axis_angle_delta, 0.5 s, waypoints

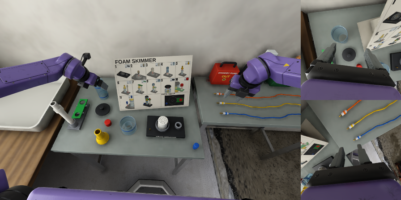R 524 -352 204, 20 -6 -98, -36 -93 -2, 40. L 585 302 182, 41 -10 -91, -31 -95 -3, 87. Base. Head 3 53. Camera 124 4 690, 59 3 -80, 5 -100 0

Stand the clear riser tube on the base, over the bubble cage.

right position: 0.0 0.0 0.0; rotation: -0.38 -0.56 -0.74 0.5
left position: 3.6 3.4 -0.6; rotation: -0.22 -0.06 0.97 10.6
base: 0.0 0.0 0.0
